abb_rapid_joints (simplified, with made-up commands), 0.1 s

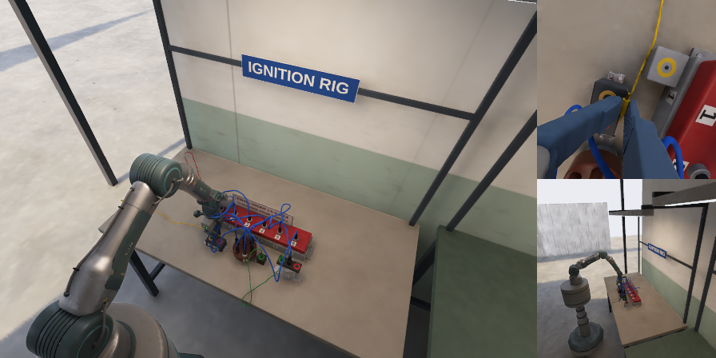R joints 16 62 91 0 26 94, 595 -165 47, 1 -1 -100, 94 -34 1, 9. Torso joints 330. Base. Camera -141 -449 1179, 70 5 -71, 9 -100 2
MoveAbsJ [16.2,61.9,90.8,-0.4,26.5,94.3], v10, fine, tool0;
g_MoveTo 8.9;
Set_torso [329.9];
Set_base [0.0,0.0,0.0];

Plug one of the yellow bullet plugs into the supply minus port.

MoveAbsJ [16.3,62.3,90.4,0.1,27.1,93.9], v20, fine, tool0;
g_MoveTo 0.0;
Set_base [0.0,0.2,0.0];
